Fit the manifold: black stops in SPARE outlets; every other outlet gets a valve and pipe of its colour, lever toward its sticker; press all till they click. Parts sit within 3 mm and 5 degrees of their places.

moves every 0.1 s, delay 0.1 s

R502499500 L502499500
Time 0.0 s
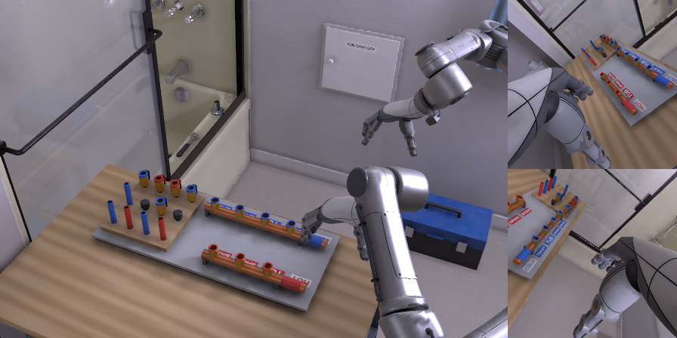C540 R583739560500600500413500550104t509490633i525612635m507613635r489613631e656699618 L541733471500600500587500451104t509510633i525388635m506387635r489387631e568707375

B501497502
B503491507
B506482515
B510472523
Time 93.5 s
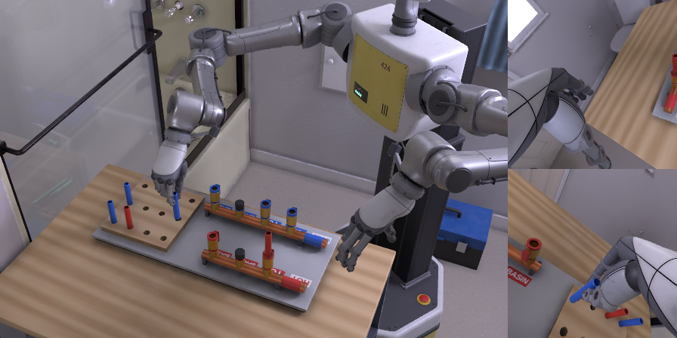C540 R450766541499600500460499408001t517540634i517565635m507548568r489546561e465721654 L556732468500600500585500552104t509510633i525388635m506387635r489387631e664685491

R551485500t503533484
R551485500t503533484
R551485500t503533484e502492487
R551485500t503533484
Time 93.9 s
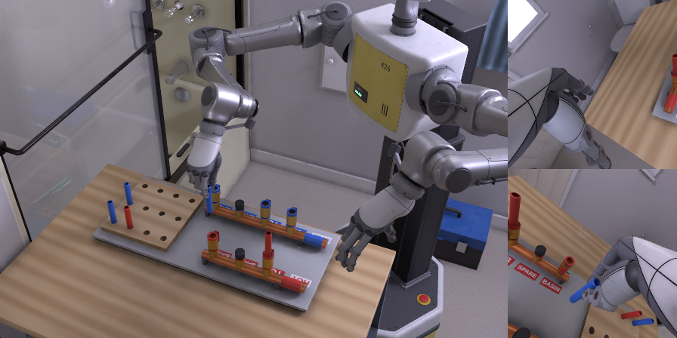C540 R472760541500600499459499409001t517540634i517565635m507548568r488547560e465720652 L556732468500600500585500552104t509510633i525388635m506387635r489387631e664685491

R551485499t503533484
R551486499t503533484
R551489500501501500500t503533484
R551492500t503533484
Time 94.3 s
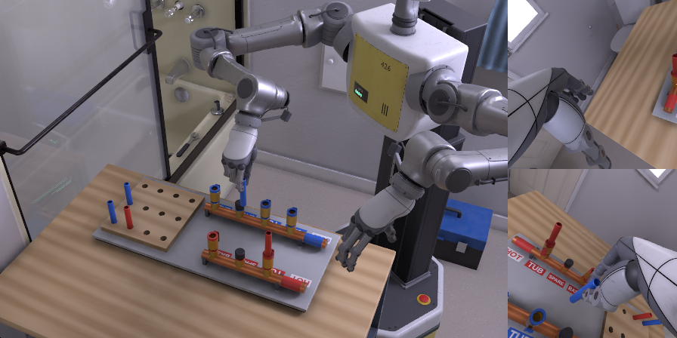C540 R494754541500600499459499409001t517540634i517565635m507548568r488547560e467717645 L556732468500600500585500552104t509510633i525388635m506387635r489387631e664685491

R550496500t503533484e509496474
R548500500t503533484e511498472
R538505501t503533484e510503477
R525509501t503533484e507506485
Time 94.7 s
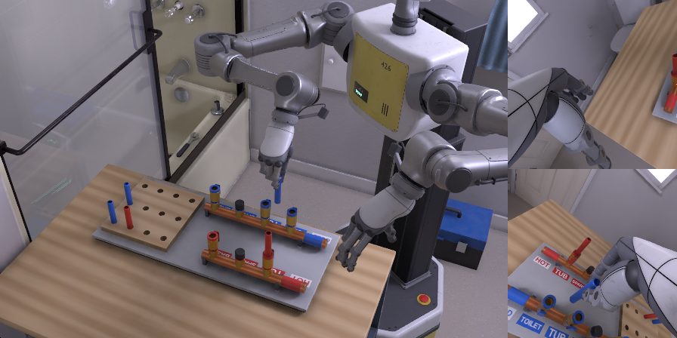C540 R516752540499600500458500409001t517540634i517565635m507548568r488547560e471715633 L556732468500600500585500552104t509510633i525388635m506387635r489387631e663685491

R513509501t503533484
R504507502t503533484
R501504502t503533484
Rt503533484
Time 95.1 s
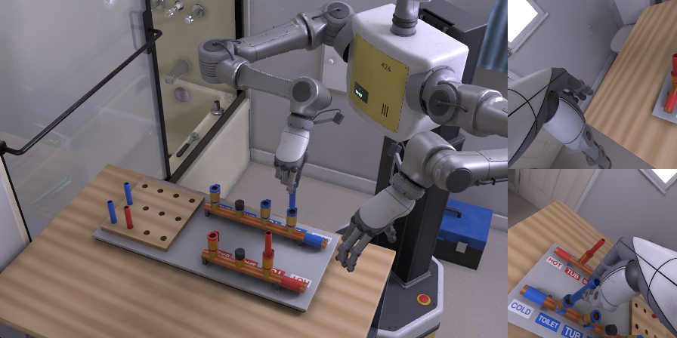C540 R522756540500600500458500409001t517540634i517565635m507548568r488547560e473718629 L556732468500600500585500552104t509510633i525388635m506387635r489387631e663686491

Rt503533484
Rt503533484
Rt503533484
R500501502499500499500t503533484
R500503502498500498500t502533484
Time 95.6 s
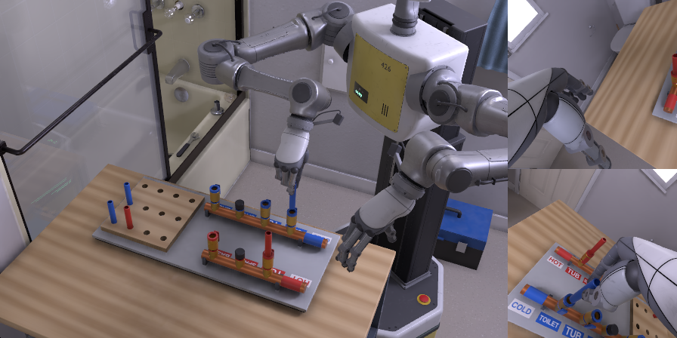C540 R523756540500600500458500409001t517540634i517565635m507548568r488547560e473718629 L556732468500600500585500552104t509510633i525388635m506387635r489387631e663686491

R500505502497500498500t502533485
R500505502t502533485
R500505502t502533484
R500505501t502533484
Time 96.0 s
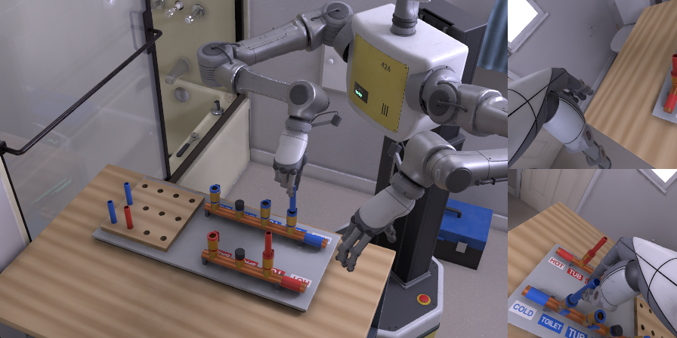C540 R522759540502600497458499409001t517540634i517565635m507548568r488547560e472722631 L556732468500600500585500552104t509510633i525388635m506387635r489387631e663686491

R500505501t502533484
R501505502t502533484
R501505502t502533484
R500504501t502533485
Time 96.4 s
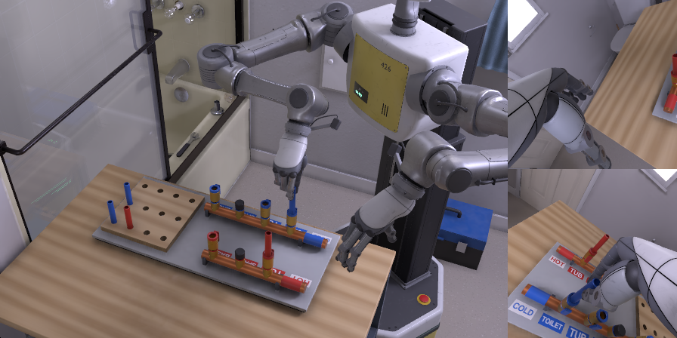C540 R522761540502600498458499409001t517540634i517565635m507548568r488547560e472723631 L556732468500600500585500552104t509510633i525388635m506387635r489387631e663686491

R500504501t502533485
R501505502t502533485
R501505502t502533485
Rt502533484
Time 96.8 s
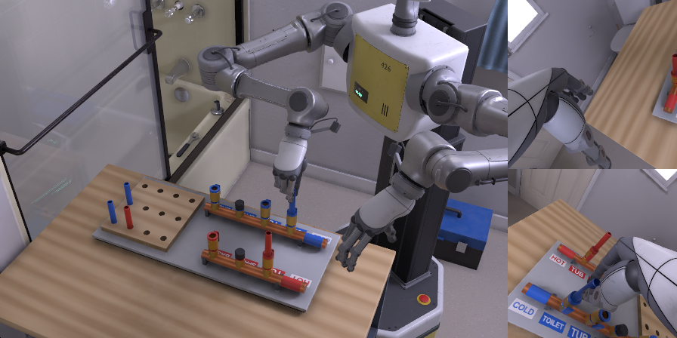C540 R522764540502600497458499409001t517540634i517565635m507548568r488547560e472725631 L556732468500600500585500552104t509510633i525388635m506387635r489387631e663686491

Rt502533484
Rt502533484
Rt502533485
Rt501525489i505474488
R500500501t500509497i502491497
R500501501t500499500i500501500
hold
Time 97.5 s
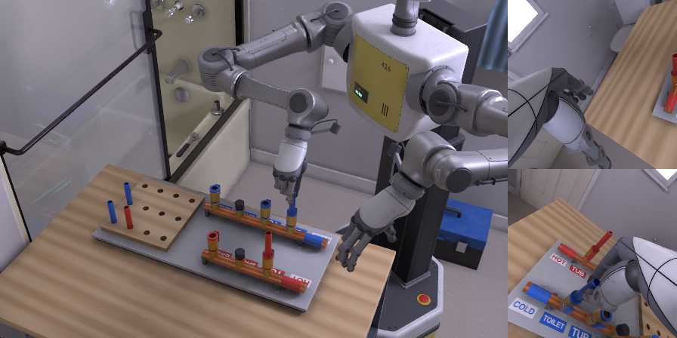C540 R522764540502600497458499409001t517539634i517565635m507548568r488547560e472725632 L556732468500600500585500552104t509510633i525388635m506387635r489387631e663686491

Rt500499500
R500499501i499500500
R500497501t500498500i500502500
R499494502t499492500i500507500m500499503r500498503
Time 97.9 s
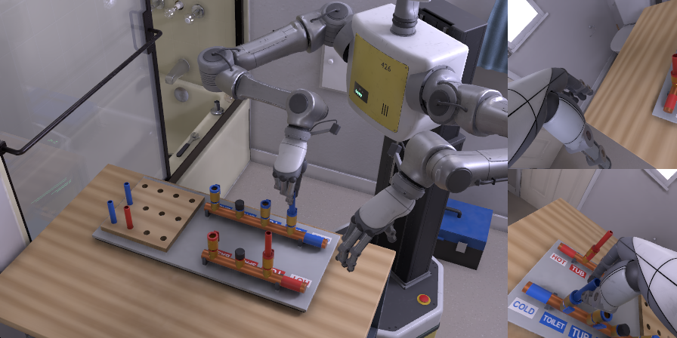C540 R522765540502600498458499409005t516537634i517567636m507548568r488547560e472726632 L556732468500600500585500552104t509510633i525388635m506387635r489387631e663686491

R496491503t498487499i500511499m500500505r501497507
R485491506t498490500i499508500m500497506r501497507
R472493510t499495500i499503500m500499508r501498507
R458498514i500499500m500500507
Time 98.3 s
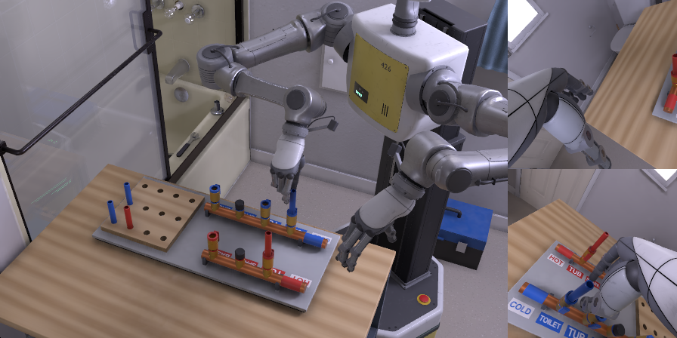C540 R518761541502600497458499409020t514525634i516577635m507546573r489544567e470723637 L556732468500600500585500552104t509510633i525388635m506387635r489387631e663686491

R450503516r500500503e487497539
R447505516m500500502
R447505516500500501500m500500501r500500501
R447505516
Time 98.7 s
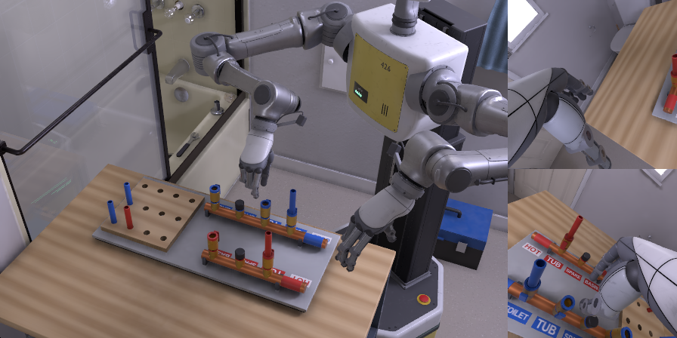C540 R499763547502600497458499409020t514525634i516576635m507547579r490543570e466723650 L556732468500600500585500552104t509510633i525388635m506387635r489387631e663686491

R447505516r500500501
R447506516500500500500
R447506516
R447506516501500501500
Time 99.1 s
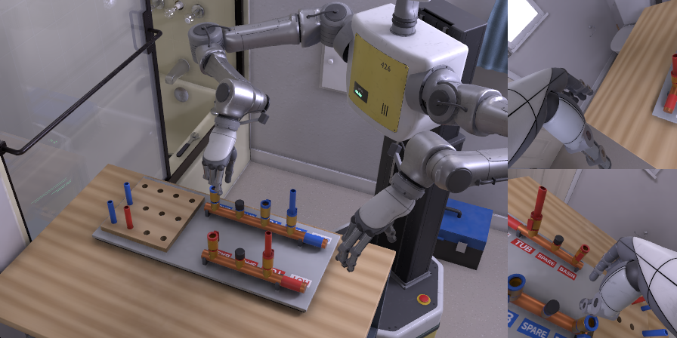C540 R473766554502600498459499409020t514525634i516576635m507547580r490543571e463722667 L556732468500600500585500552104t509510633i525388635m506387635r489387631e664685491

R447505516e499493517
R447505516500499501500
R447505516
R447505517
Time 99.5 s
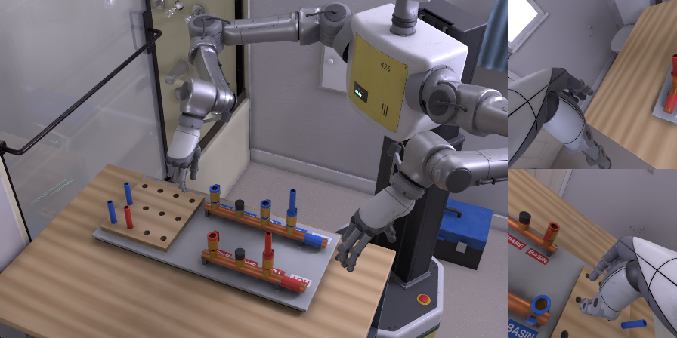C540 R452768559501600499459500409020t514525634i516576635m507547580r490543571e463720672 L556732468500600500585500552104t509510633i525388635m506387635r489387631e664685491

R447505517
R447506516500500501500
R448506516
R453506515
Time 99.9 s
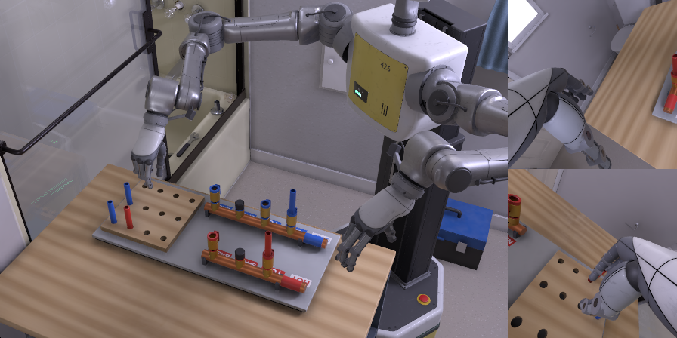C540 R429771565501600499460500408020t514525634i516576635m507547580r490543571e463720674 L556732468500600500585500552104t509510633i525388635m506387635r489387631e664685491

R459506513
R473506508
R487504505
R497502503
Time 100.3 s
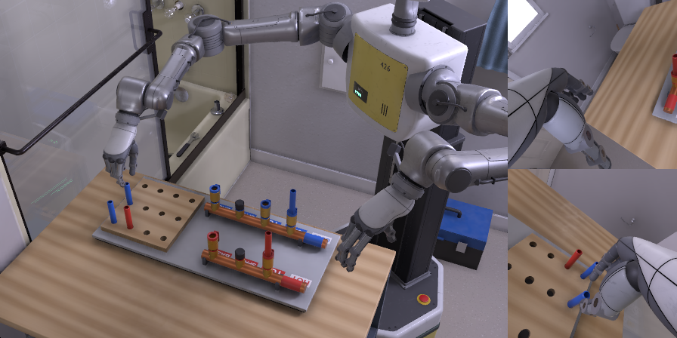C540 R410775570501600499460500408020t514525634i516576635m507547580r490543571e463721671 L556732468500600500585500552104t509510633i525388635m506387635r489387631e664685491

hold
R501499501
hold
R501500501t500502500
R501507501501500501500t501505500i500496500
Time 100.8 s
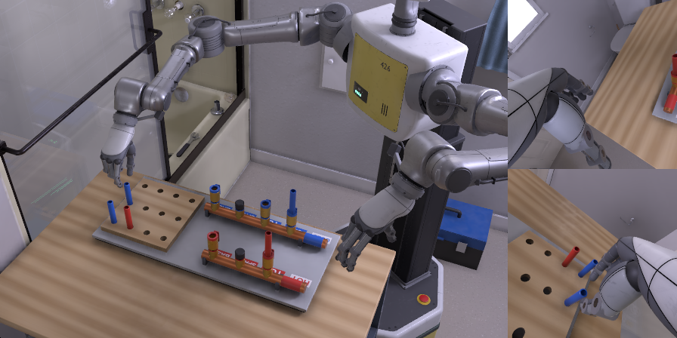C540 R410775570501600499460499408020t514525634i516576635m507547580r490543571e463721671 L556732468500600500585500552104t509510633i525388635m506387635r489387631e664685491

R501514501e501505495
R500518501t501504500e501508494
R500518502t501504500i500496500e501509495
R501515502i500496500
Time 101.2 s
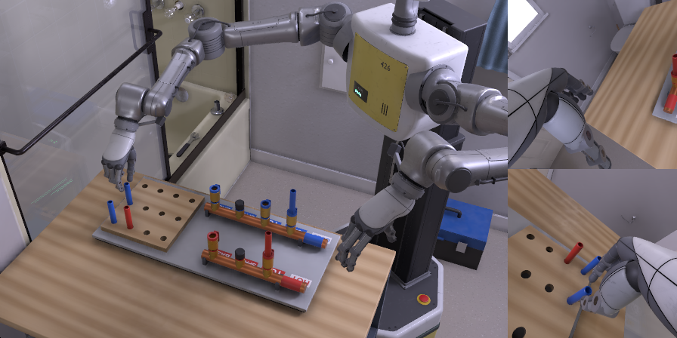C540 R410780570500600500460500408013t515530634i517573635m507547580r490543571e463723670 L556732468500600500585500552104t509510633i525388635m506387635r489387631e664685491

R500508502t501503500i500496500
R501503502t501503500i500496500
R501500501t500503500i500496500
Rt500503500i500496500
